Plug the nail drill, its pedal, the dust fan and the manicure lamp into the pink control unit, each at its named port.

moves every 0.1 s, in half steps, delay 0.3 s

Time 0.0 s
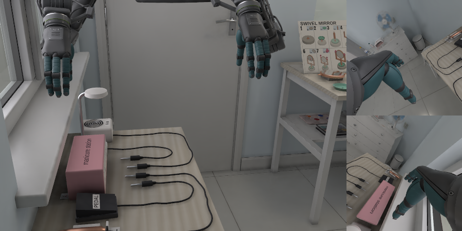C523 R433570464500600500515500401096t515488623i521606624m504606625r487607622e401560564 L548563479500600500485500599096t515512623i521394624m504394625r487393622e586561570

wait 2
Li501500500r500511501
Li502500500m501500500r500542494
Li502500500m502500500r502563467
Lr503550448
Lr502522456
Lr501502478
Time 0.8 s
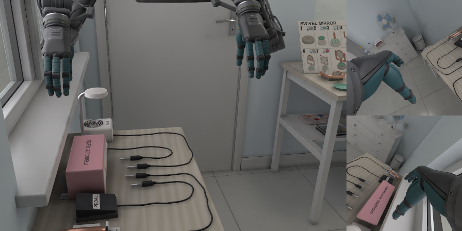C523 R433570464500600500515500401096t515488623i521606624m504606625r487607622e401560564 L548563479500600500485500599096t515512623i523395624m505394625r488438613e586561570

Lr500500492
Lt500499500i500501500m500501500
R511498498 L506510501500496500500t500488501i500515501m500512500r500500498
R527498497 L515526502498492501500
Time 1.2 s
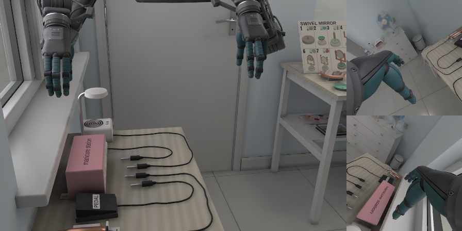C523 R433569464500600500515500401096t515488623i521606624m504606625r487607622e401560564 L548563479500600500485500599096t515512623i523394624m506394625r490460568e586561570

R549496500 L528550503499486503500t500486501i501513500m500512500
R568494502 L541570505498478504500t500488500i501511500m500512500
R584490509 L549584507498472504500t500487500i500512500m500512500
R592490518 L554590506497470502500t500488500i500512500m500512500
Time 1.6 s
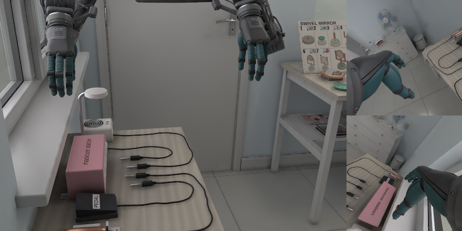C523 R437569464499600501515501401096t515488623i521606624m504606625r487607622e403560563 L551567479499600500480500598077t515500624i523410625m506406625r490460566e586563573

R595492530 L554592506497470502500t500489500i500512500m500512500
R594492540 L554594506497472502500t500490500i500512500m500512500
R587490551 L552594507498472504500t500491500i500505500m501512500
R581490560 L554592506498470504500t500492500i500505500m501505500
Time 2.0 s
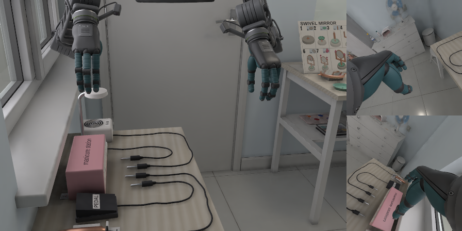C523 R455567467499600500515500401096t515488623i521606624m504606625r487607622e411562559 L561585480497600498462501592046t515484624i524425625m506422625r490460566e588567584

R573490570 L551590506496470505500t500497500i500502500m500504500e499508532
R565492577 L551590506495472503500i500501500m500501500
R555492579 L545576507497476502500t500494499i499504499m500505499r500500499
R542494578 L534558505498482501500t500499500i500501500m500501500r500501500
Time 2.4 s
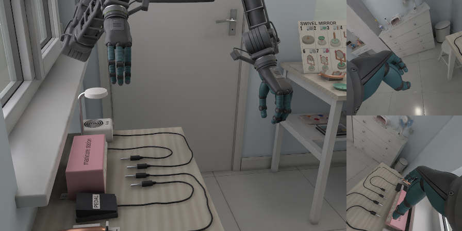C523 R473565481499600500515500401096t515488623i521606624m504606625r487607622e417565561 L572606482495600495442501581027t515475625i524433625m506432625r490460566e587570591

R528494567 L517534501498488501500t500493499i500504500m500504499r500500499
R520494554 L507516500t500501500i500498500m500499500r500500501
R511496533
R505498516 Li500498500
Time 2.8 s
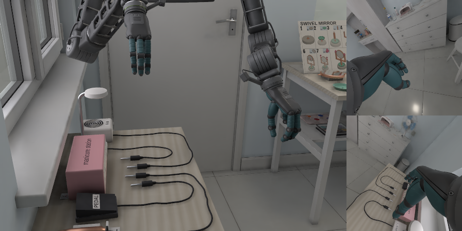C523 R480564494499600500515500401096t515488623i521606624m504606625r487607622e420568566 L578616482495600493433502575022t515472624i524435625m506435625r490460566e586571594

hold
hold
hold
B500500496
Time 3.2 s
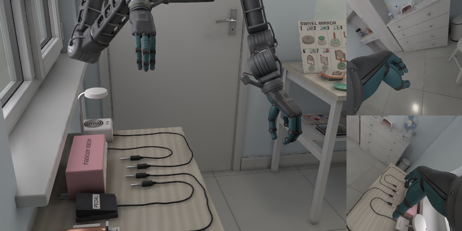C523 R482563498500600500515500401096t515488623i521606624m504606625r487607622e421569567 L578616482495600492433502574024t515473624i524434625m507434625r490460566e586571594

B500500487
B500500473
B500499459
B500499446
B500499436
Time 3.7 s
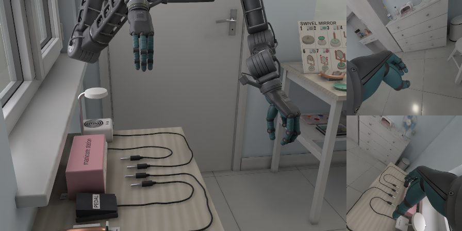C523 R478563499500600500511500401096t515488623i521606624m504606625r487607622e419569570 L574616480494600493435502576024t515473624i524434625m507434625r490460566e585571592

B500499427
B500499421
L500500500 B500499418
B500499418
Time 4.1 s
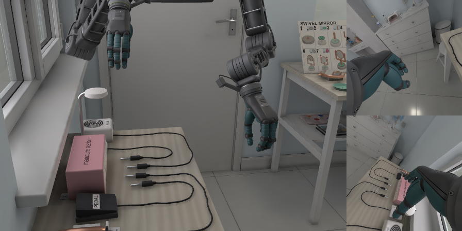C523 R459563504500600500495500400096t515488623i521606624m504606625r487607622e413569584 L551616469493600494449502586024t515473624i524434625m507434625r490460566e580571578

B501499420
B501500424
B500500431
B500499441
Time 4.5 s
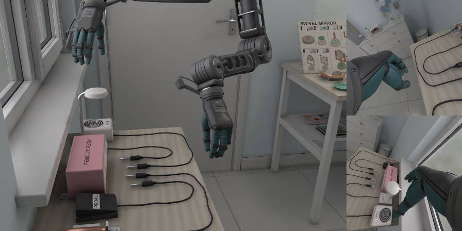C523 R436563516500600500472500404096t515488623i521606624m504606625r487607622e409569605 L517616462492600495470502595024t515473624i524434625m507434625r490460566e570571560

B500499452
B500500465
B500500479
hold
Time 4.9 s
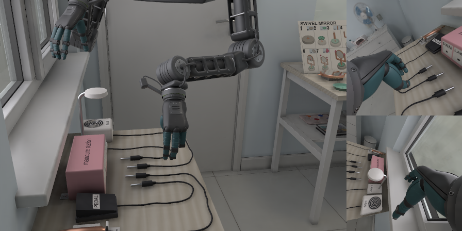C523 R420563529500600500456500410096t515488623i521606624m504606625r487607622e409569620 L491616461492600497487502599024t515473624i524434625m507434625r490460566e560571549

hold
hold
hold
hold
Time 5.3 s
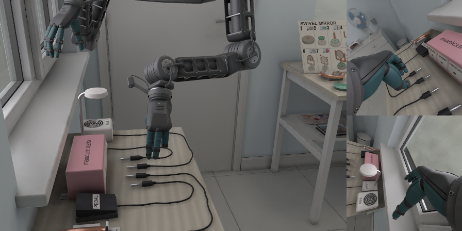C523 R417563532500600500453500412096t515488623i521606624m504606625r487607622e409569624 L485616461491600497490502600024t515473624i524434625m507434625r490460566e558571547

hold
L494516500
L485532501
L478546502500498500500
L476550501
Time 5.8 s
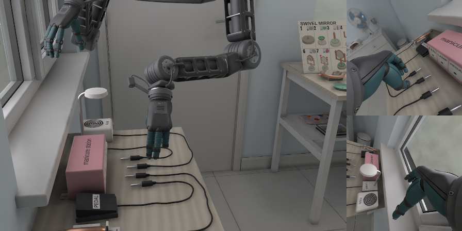C523 R417563532500600500453500412096t515488623i521606624m504606625r487607622e409569623 L485617461491600497490502599024t515473624i524434625m507434625r490460566e558571547

L480550501
L487546499
L492538499
L496532500t500495500i500504500m500505500
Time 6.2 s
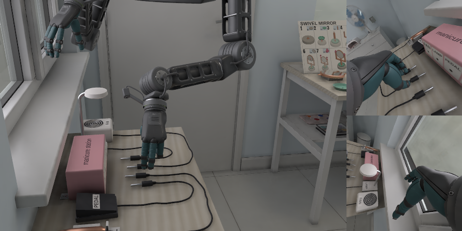C523 R417563532500600500453500412096t515488623i521606624m504606625r487607622e409569623 L481626461491600497489502599024t515473624i524434625m507434625r490460566e553571547

L498520499
L500512500i500505500m500505500
Lt500496500i500505500m500505500
L501506503i500505500
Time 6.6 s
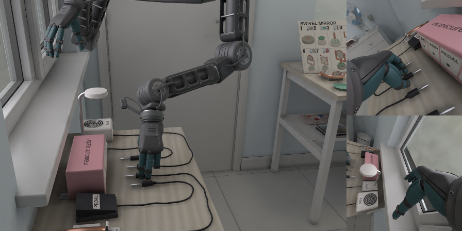C523 R417563532500600500453500412096t515488623i521606624m504606625r487607622e409569623 L480633461491600497489502599018t515470624i524437625m507438625r490460566e550571547

Lt500496500i500505500m500504500
Lt500499500i500501500m499500500
Lt501493498i499503499m500502499r500500499
Lt501487495i499506497m500505497r500500497
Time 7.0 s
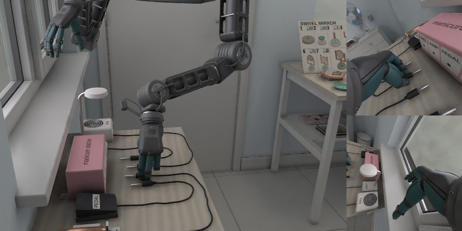C523 R417563531500600500453500412096t515488623i521606624m504606625r487607622e409569623 L480633461491600496489503599011t515468625i524441626m507442625r490460566e550571547

Lt502483494i498509497m500507497
Lr500500497
Li498509497m499507498r500500497
L502494505r500500497
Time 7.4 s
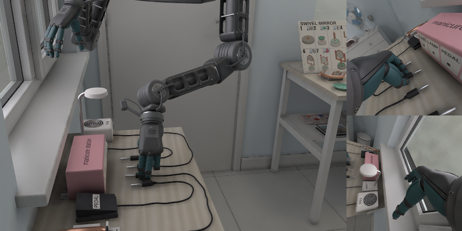C523 R417563532500600500453500412096t515488623i521606624m504606625r487607622e409569623 L480633461491600497489502599009t515465624i524441625m507442624r490460564e550571547

L505478510502500501500r500500497
L502466516510496502500t502487496i499507497m500505498r500499497
L497470525523492502500t502490497i499506498m500504498e502496490
L489480534533490504500r500499497e496492477
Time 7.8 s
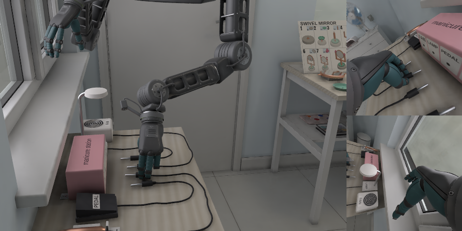C523 R417563532500600500453500412096t515488623i521606624m504606625r487607622e409569623 L480632462491600497489502599008t515466624i523442625m506443625r490460560e551572548

L486490542537490504500e492492476
L484494547540490502500t501488497i499507498r500499498e487492478
L482496551540490502500t501490497e488492476
L482496547539492504500t501489497r500498499e490490477
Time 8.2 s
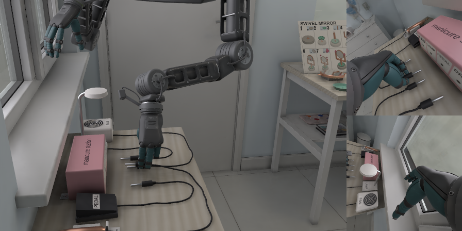C523 R417563531500600500453500412096t515488623i521606624m504606625r487607622e409569623 L479627469488598515483483597009t515466624i524441625m506443625r490459557e551571545

L484496541537492504500t502487495i499507497m500505497e490490475
L480498531529492503500t502485495i498508497m500506497e488490476
L475498516t502489497i499506498m500504498e485490477
L478498507t502490497e489492485
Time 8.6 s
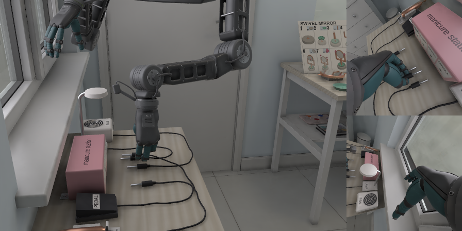C523 R417563532500600500453500412096t515488623i521606624m504606625r487607622e409569623 L475626479484590540478458588009t514466624i524442625m506443625r490457555e549569541

L487498501502500501500i499506498
hold
L500500500
hold
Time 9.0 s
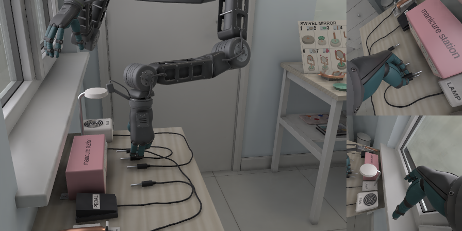C523 R417563532500600500453500412096t515488623i521606624m504606625r487607622e409569623 L471626482483588545476452584009t514466624i524442625m507442625r490456555e546567537

L498500499
L491502496
L482502495e488492482
L474502494501500498500e485488477
L475502493e482486476
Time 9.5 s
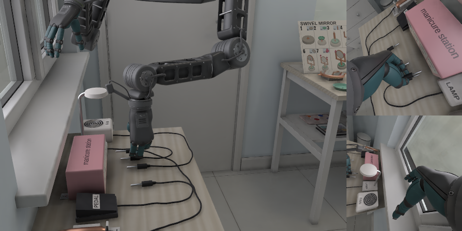C523 R417563532500600500453500412096t515488623i521606624m504606625r487607622e409569623 L470626482483587546476451584009t514466624i524442625m507442625r490456555e546567537

L474502494e478490485
L476500495
L477500498
L478498496t503489497
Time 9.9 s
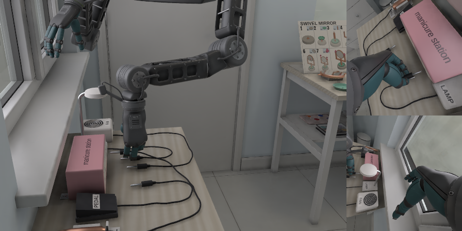C523 R417563532500600500453500412096t515488623i521606624m504606625r487607622e409569623 L466626480484587546476451584009t514466624i524442625m507442625r490456555e542565533

L477498498
L479500498
L483498500i498507497
Lt504487496i498508497m499506498
